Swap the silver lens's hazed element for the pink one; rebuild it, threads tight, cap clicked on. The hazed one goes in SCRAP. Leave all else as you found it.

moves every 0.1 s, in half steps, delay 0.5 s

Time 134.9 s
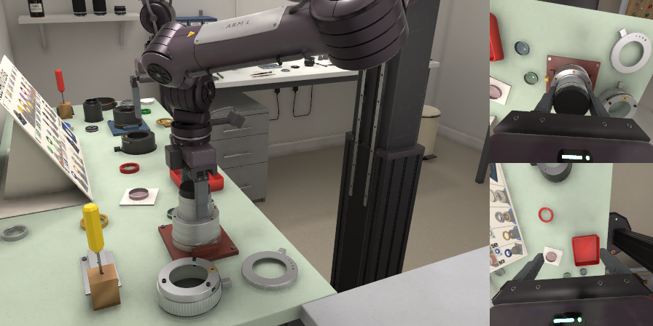C524 R453578498500600500591500541110e451472562 L477600426500600500546500411058e533512381

hold
L503498500500508500500
L502498501500548500500
L502500501500594500500
L503500500500614500500
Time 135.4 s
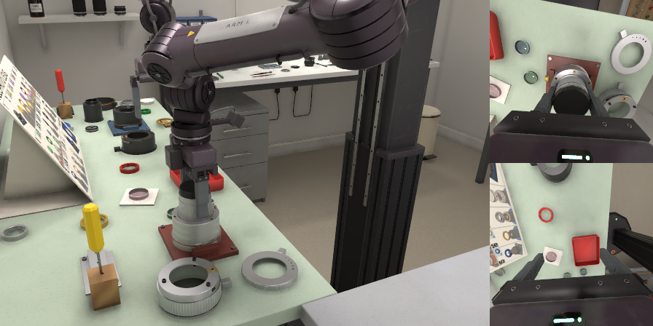C524 R453578498500600500591500541110e451472562 L477600426500600500546500411065e533512381

L503498500502616501500e483472492
L503498500500616500500
L503498500500616500500
L502498501500616500500
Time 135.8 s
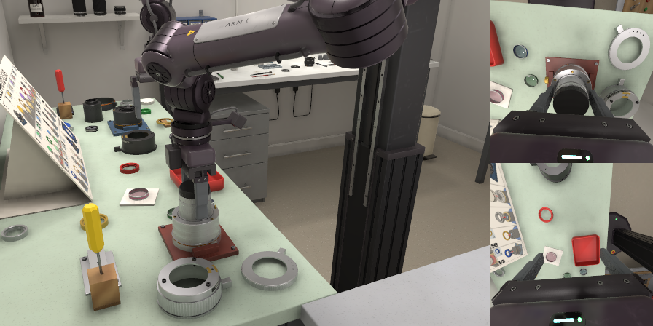C524 R453578498500600500591500541110e451472562 L477600426500600500531500405068e532511380

L503498500500616500500
L502498501500616500500e478470498
L502500501502616501500
L502498501502616501500
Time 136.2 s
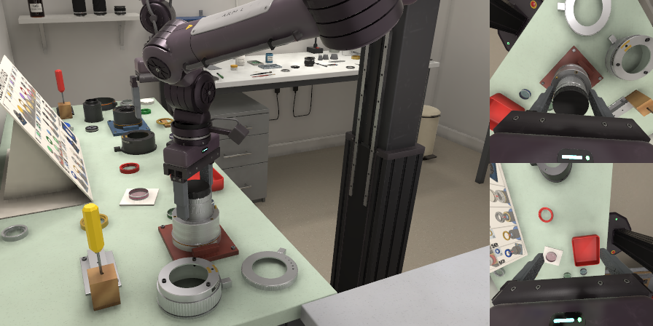C524 R453578498500600500591500541110e451472562 L477600426500600500446500416068e529506379

L503498500500616500500
L503498500499616502500e475468506
L503500500499616502500
L501498498500616500500
